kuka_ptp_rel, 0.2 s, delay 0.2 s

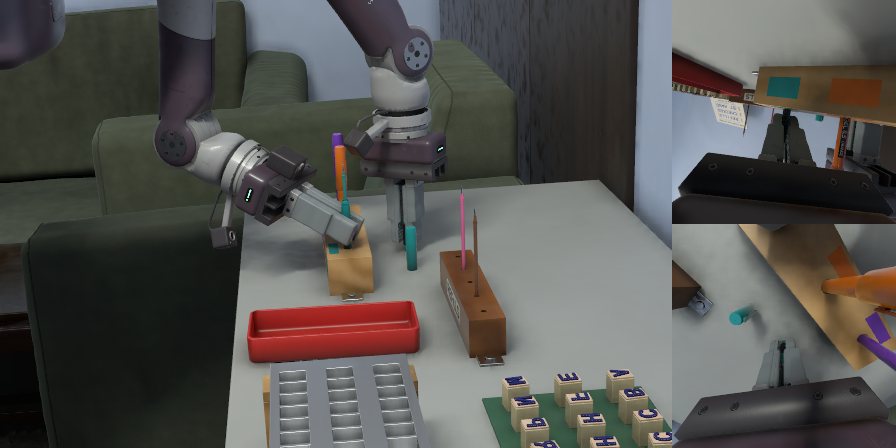R joints -20 81 20 42 -1 37 -28, 530 -22 26, 0 -1 -100, -75 66 0, 8. L joints -38 67 52 67 1 -71 0, 436 -104 69, 71 -55 -43, 61 79 0, 9. Torso joints 821. Base. Camera 165 -1286 466, 20 93 -31, 97 -23 -6

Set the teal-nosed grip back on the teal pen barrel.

R: PTP_REL {A1 -0.02, A2 -1.44, A3 0.54, A4 1.04, A5 -0.01, A6 -0.14, A7 0.03}
R: GRIP(0.0)
L: GRIP(0.0)
